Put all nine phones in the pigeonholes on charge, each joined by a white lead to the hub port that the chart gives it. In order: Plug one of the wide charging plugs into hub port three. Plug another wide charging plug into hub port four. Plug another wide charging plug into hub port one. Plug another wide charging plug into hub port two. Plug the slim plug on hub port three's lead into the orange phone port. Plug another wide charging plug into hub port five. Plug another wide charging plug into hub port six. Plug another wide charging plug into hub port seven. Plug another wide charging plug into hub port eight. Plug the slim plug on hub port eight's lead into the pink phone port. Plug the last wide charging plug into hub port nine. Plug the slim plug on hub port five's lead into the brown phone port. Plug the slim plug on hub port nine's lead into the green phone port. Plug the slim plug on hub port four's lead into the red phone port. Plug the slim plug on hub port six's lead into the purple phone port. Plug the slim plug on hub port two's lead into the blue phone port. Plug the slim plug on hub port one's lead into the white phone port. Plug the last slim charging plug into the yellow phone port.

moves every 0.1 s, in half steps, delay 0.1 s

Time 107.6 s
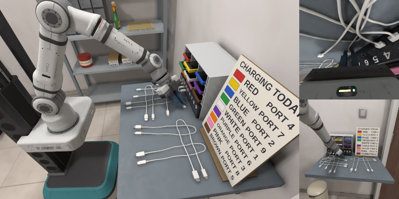C541 R531624382556575465567483572011e422528395

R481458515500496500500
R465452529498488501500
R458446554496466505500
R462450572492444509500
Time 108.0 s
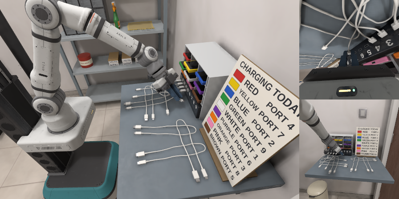C541 R525615388559575470560485579012e412523396

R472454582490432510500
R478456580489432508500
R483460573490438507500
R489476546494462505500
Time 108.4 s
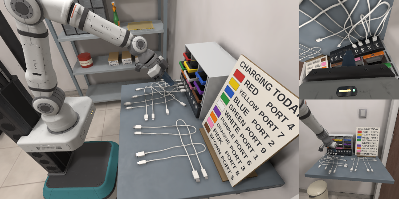C541 R520606403563577492519494598000e401519395

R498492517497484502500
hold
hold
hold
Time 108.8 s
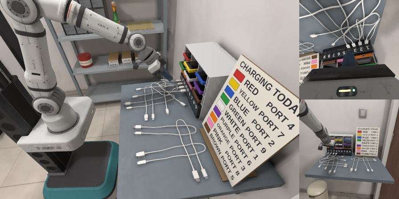C541 R519605406562578496512496599000e400519395

R504502489500506500524
R509502476502516499500
R519506453502530499500
R525510433502542496500
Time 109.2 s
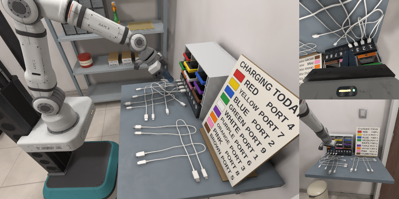C541 R521605401562578490522495597009e402520395

R533516417502550496500
R534524416502552496500
R534542442502538496500
R528558471500520497500
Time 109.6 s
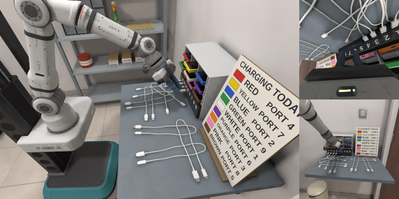C541 R528611386558576471552492585024e413523395

R518552491499508498500
R512536499
R504518502500500500500
R501506502
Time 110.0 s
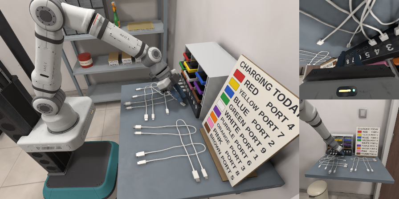C541 R531619385557576469555493583024e419526395

hold
hold
R500508500500498500500
R501518502
R503526500500496500500
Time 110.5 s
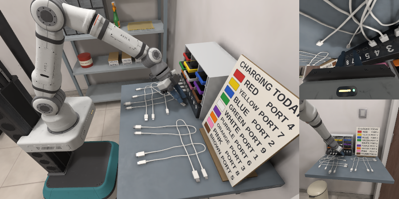C541 R531620385557576469555493584024e420527395

R504524502
R501518502
R501514502
R500508500
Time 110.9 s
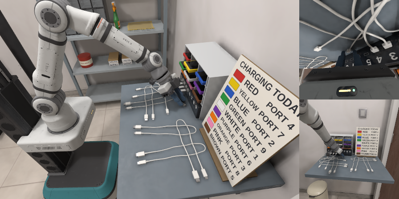C541 R532624385558576470553493584024e422528395

hold
hold
R500500500500500500476
hold
hold
